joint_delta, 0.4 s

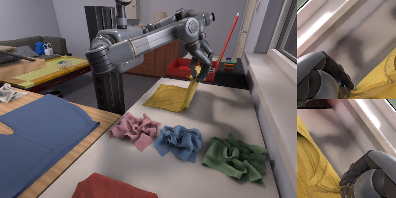R joints 66 68 -46 113 83 -82 28, 571 -156 937, -17 -10 -98, 84 50 -20, 0, tips 18 46 120, 25 60 125, 6 60 125, -13 53 121. L joints 107 65 -91 98 -87 72 -123, 545 79 937, -21 -1 -98, -98 -1 21, 0, tips 15 -50 119, 24 -56 124, 6 -58 125, -13 -51 121. Torso joints 493. Base. Camera 726 -876 1199, -43 77 -47, 87 49 0

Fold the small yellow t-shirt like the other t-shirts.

R507422448392454517456500t504524487i498480491m500488495r500500500 L446441488397496465447500t507478487i498519491m500511494r500500500 B500500500
